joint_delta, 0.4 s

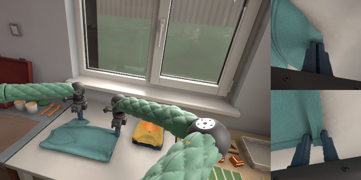R joints 109 39 -118 97 -75 74 -39, 818 -204 14, -4 0 -100, 100 0 -4, 21. L joints 93 28 -95 84 93 -86 -34, 887 67 15, 0 0 -100, 100 0 0, 3. Torso joints 469. Base. Camera 104 -405 686, 88 15 -46, 20 -98 7

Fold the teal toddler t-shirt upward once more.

R500498499499498502501494 L500500500500500500500503 B500500500
